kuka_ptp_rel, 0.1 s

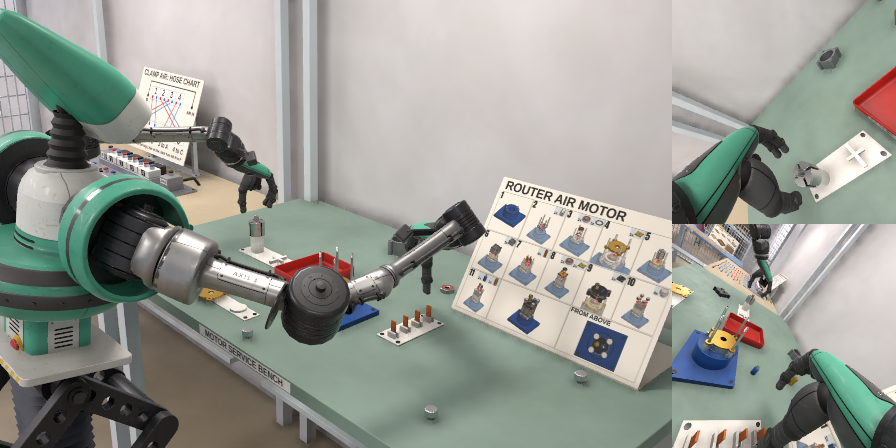R joints 66 50 -38 64 110 -77 -64, 611 -300 122, 14 30 -95, 40 86 33, 80, tips 15 -12 123, 21 60 125, 4 106 125, -13 107 122, -28 103 103. L joints 101 52 -89 102 58 -74 51, 593 217 127, 0 15 -99, -100 0 0, 56, tips 14 -11 125, 24 -82 125, 6 -83 125, -10 -41 66, -21 -39 59. Torso joints 230. Base. Camera -436 -1230 722, 63 70 -34, 75 -66 1

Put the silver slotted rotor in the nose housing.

R: GRIP(80.5)
L: PTP_REL {A1 -0.81, A2 -0.01, A3 -0.23, A4 0.13, A5 -0.80, A6 0.57, A7 0.53}
L: GRIP(56.1)
